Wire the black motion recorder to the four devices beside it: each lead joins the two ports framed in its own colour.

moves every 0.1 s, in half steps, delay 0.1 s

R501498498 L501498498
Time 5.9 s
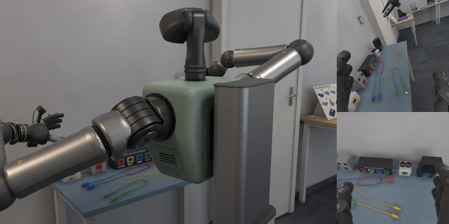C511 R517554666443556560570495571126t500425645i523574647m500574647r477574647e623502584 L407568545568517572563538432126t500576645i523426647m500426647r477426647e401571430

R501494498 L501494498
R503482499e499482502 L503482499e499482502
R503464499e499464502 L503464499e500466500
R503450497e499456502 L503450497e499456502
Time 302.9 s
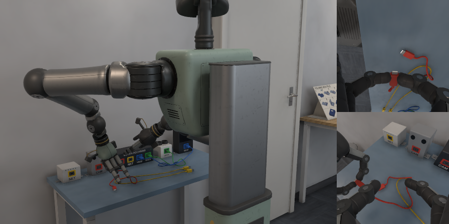C511 R451610623422559519523500597038t500471645i523600631m500527646r477600632e580605598 L435628603524596513445502584007t500515628i523411640m500490630r477412641e394521536

R483506489500500502500 L493486546502558500500t500492496m500513492
R483506491 L493488544502556502500m500514491
R483506491 L493488544502556502500t500491496m500515491e530474575
R483506491 L493488544502556502500
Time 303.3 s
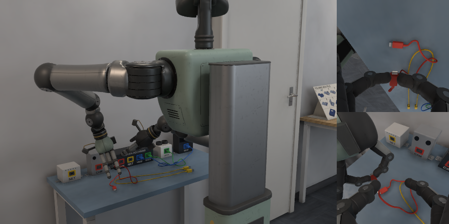C511 R447612621421559519523500597038t500471645i523600631m500527646r477600632e577605599 L433626613527596503485501599007t500515628i523411640m500490630r477412641e399517550

R483512493 L495490538502548500500
R484514497 L496492528502538500500
R488512499500498500500 L497494518502526502500t500492496m500513492
R492508499 L499494510500514502500t500495498m500509495
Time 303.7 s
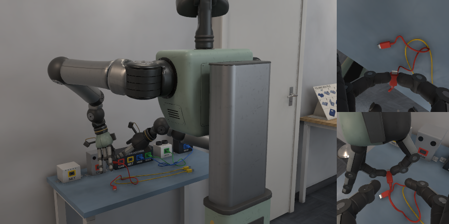C511 R443614621421559519523500597038t500471645i523600631m500527646r477600632e575605599 L431624620527596495518500598007t500515628i523411640m500490631r477412641e405514561

L502496504500506500500t500496498m500508496
R500502498
hold
hold
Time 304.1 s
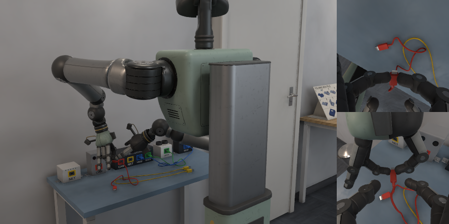C511 R442616621421559518522500597038t500471645i523600631m500527646r477600632e574605599 L431624621526596494522500597007t500515629i523411640m500490631r477412641e406514562

R496508502498500502500t500502500i500502498m500499500r500503497
R490518503498500504500t500505500m500496500
R486524503t500505500e494498506
R486524503498500502500t500505500i500503497m500496500
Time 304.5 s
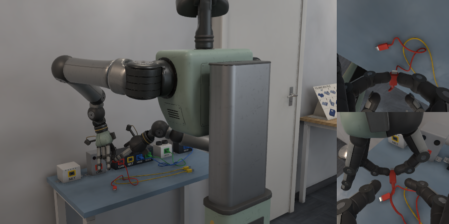C511 R440618621420558518522501597034t500473645i523599632m500525646r477599632e573605599 L431624621526596494522500598007t500515629i523411640m500490631r477412641e406514562

R490518503t500505500m500496500
R494510502t500505500m500496500
R498504500t500505500m500496500
R500500498t500505500m500496500
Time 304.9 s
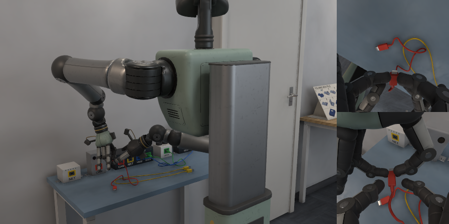C511 R438622622420558517522503597024t500479645i523599632m500521646r477599632e572605600 L431624621526596494522500598007t500515629i523411640m500490631r477412641e406514562

Rt500505500m500496500
Rt500505500m500496500
Rt500505500m500496500
Rt500505500m500496500
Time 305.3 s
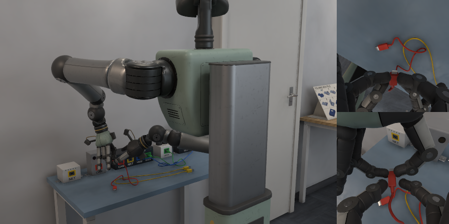C511 R438622622420558517522502597014t500484645i523599632m500516646r477599632e572605600 L431624621526596494522500598007t500515629i523411640m500490631r477412641e406513562

Rt500499500m500496500
Rt500499500m500496501
Rt500508497i500503497m500490496r500503497
Rt500525488i500501499m500469482r500501499
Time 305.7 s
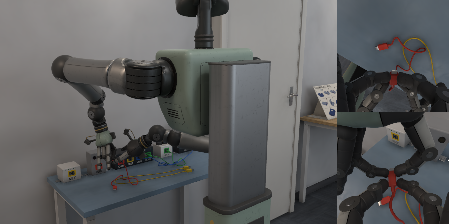C511 R438622622420558517522502597011t500484645i523599632m500513647r477599632e572605600 L431624621526596494522500598007t500515629i523411640m500490631r477412641e406513562

Rt500537476i500498502m500455463r500498502
Rt500538473i500495504m500452457r500495504
Rt500538474i500494504m500451457r500494504
Ri500494504r500494504
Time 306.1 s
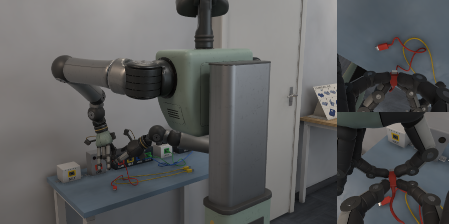C511 R437622622420558517522502597005t500488644i523595636m500511646r477595636e572605599 L431624621526596494522500598008t500515629i523411640m500490631r477412641e406513562

Ri500495504r500495503
Rt500536475i500493504r500493504
hold
Rr500493504
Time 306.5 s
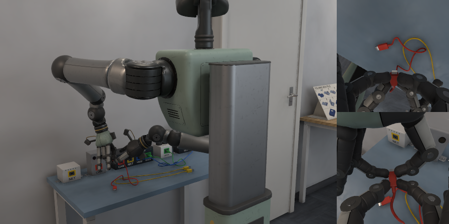C511 R437622622420558517522502597005t500488644i523587641m500511646r477587640e572605600 L431624621526596494522500598008t500515629i523411640m500490631r477412641e406513562

Ri500495502r500494503
Ri500495503 Lt500497499m500506497
Ri500495503r500496502 Lt500499500m500502499
Lt500501500m500499500
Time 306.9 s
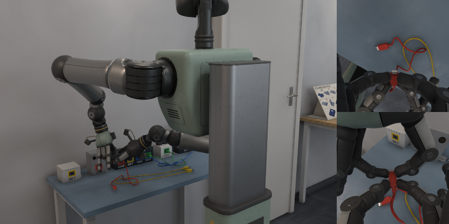C511 R437622622420558517522502597005t500488644i523581644m500511646r477581644e572605600 L431624621526596494522500598008t500516629i523411640m500490631r477412641e406513562

hold
Lm500499500
Lt500501500m500499500
Lt500503500m500497500
Lt500508500i500495497m500492500r500495497
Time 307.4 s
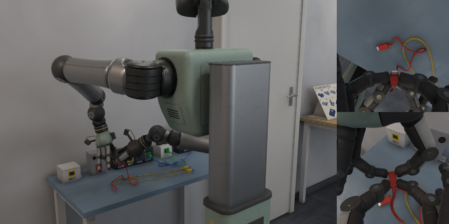C511 R437622622420558517522502597005t500488644i523579645m500511646r477579645e572605600 L431624621526596494522500598011t500517629i523411640m500488631r477412641e406513562

Lt500512499i500494496m500489499r500491493
Lt500512500i500489492m500488499r500493494
Lt500506500r500492494
Lt500501500i500492494r500492494
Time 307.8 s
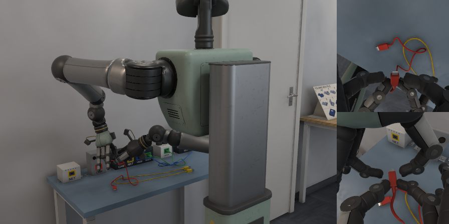C511 R438622622420558517522502597005t500488644i523579645m500511646r477579645e572605600 L431624621526596494522500598033t500528629i523404635m500477631r477405636e406513562

Li500496497
Li500496496r500497497
Ri500501499m500450456r500499500
Lr500497498
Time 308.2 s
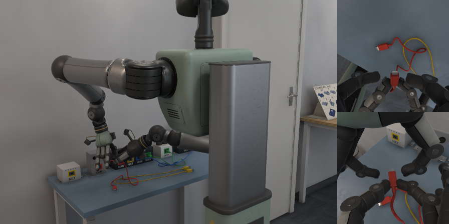C511 R438622622420558517522502597005t500488644i523579645m500511646r477579645e572605600 L431624621526596494522500598036t500528629i523399631m500474631r477400631e406513562

L502496498r500497497
Ri500498500 L500488498
L496476500
L490458501
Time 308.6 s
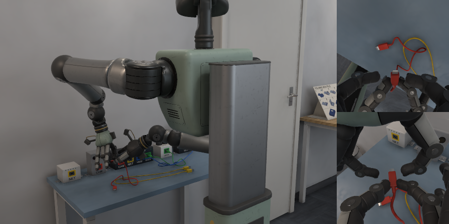C511 R438622622420558517522502597005t500488644i523578645m500511646r477578645e572605600 L431622621526596494522500598036t500528629i523398629m500474631r477398629e405512561

L486446503
Re502494532 L492460501
Re506488559
Re505484567
